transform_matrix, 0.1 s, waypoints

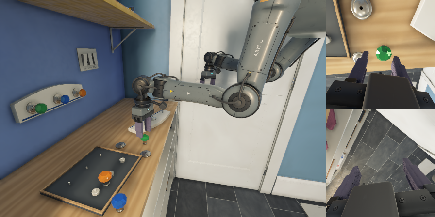R 542 -155 158, 0 0 -100, 0 -100 0, 94. L 373 435 68, 0 0 -100, 48 -88 0, 52. Base. Camera -170 708 405, 77 -53 -35, -56 -83 2
right matrix: 1.000 0.000 -0.001 0.542 0.000 -1.000 0.001 -0.155 -0.001 -0.001 -1.000 0.158; gripper: 0.094
left matrix: 0.878 0.479 0.001 0.373 0.479 -0.878 -0.001 0.435 0.000 0.001 -1.000 0.068; gripper: 0.052
base: 0.000 0.000 0.000

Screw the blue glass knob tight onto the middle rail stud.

right matrix: 1.000 0.000 0.000 0.542 0.000 -1.000 0.000 -0.155 0.000 0.000 -1.000 0.158
left matrix: 0.865 0.502 0.000 0.314 0.502 -0.865 -0.001 0.485 0.000 0.001 -1.000 0.070
